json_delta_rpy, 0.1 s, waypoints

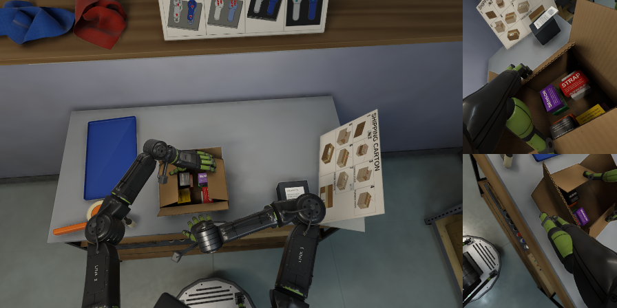R 306 -41 167, -32 -14 -94, 86 37 -35, 29, tips 55 104 74, 27 143 97, 5 153 102, -17 145 98, -40 122 85. L 590 -16 140, 0 0 -100, 2 100 0, 96, tips 15 35 107, 21 -130 107, 4 -130 108, -12 -131 104, -31 -125 84. Base. Camera 122 -101 1237, 44 -6 -90, -12 -99 1

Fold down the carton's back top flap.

{"right": {"position": {"x": 4.7, "y": 0.5, "z": 4.7}, "rotation": {"roll": -0.1, "pitch": 0.0, "yaw": 0.0}, "thumb": {"thumb_x": 0.2, "thumb_y": 0.0, "thumb_z": 0.1}, "index": {"index_x": 0.8, "index_y": 0.7, "index_z": -0.9}, "middle": {"middle_x": 0.1, "middle_y": -0.4, "middle_z": 0.4}, "ring": {"ring_x": -0.1, "ring_y": 0.2, "ring_z": -0.1}, "little": {"little_x": -0.3, "little_y": 0.7, "little_z": -0.2}}, "left": {"position": {"x": 0.1, "y": 3.0, "z": -42.3}, "rotation": {"roll": 0.1, "pitch": 0.0, "yaw": 0.1}, "thumb": {"thumb_x": 1.0, "thumb_y": 1.1, "thumb_z": -0.1}, "index": {"index_x": 0.0, "index_y": 0.1, "index_z": 0.1}, "middle": {"middle_x": -0.1, "middle_y": -0.6, "middle_z": -0.2}, "ring": {"ring_x": -0.2, "ring_y": -0.1, "ring_z": -0.2}, "little": {"little_x": -0.4, "little_y": -0.1, "little_z": 0.1}}, "base": {"forward": 0.1, "left": -0.3, "turn_left": 0.0}}
